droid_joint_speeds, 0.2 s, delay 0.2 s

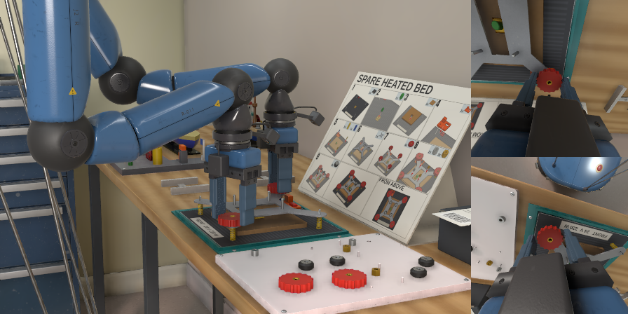R joints -15 -9 115 0 -106 169, 366 -141 43, 0 0 -100, -43 90 0, 57. L joints -21 23 75 0 -97 -167, 543 35 43, 1 0 -100, 14 99 0, 50. Torso joints 727. Base. Camera -97 -1289 405, 37 91 -20, 93 -38 0

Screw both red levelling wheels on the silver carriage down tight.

[0.00, 0.00, -0.01, 0.00, 0.00, 0.00, 0.35, 0.01, 0.00, -0.01, 0.01, 0.01, -0.01, 0.32, 0.000, 0.000, 0.000, 0.00]
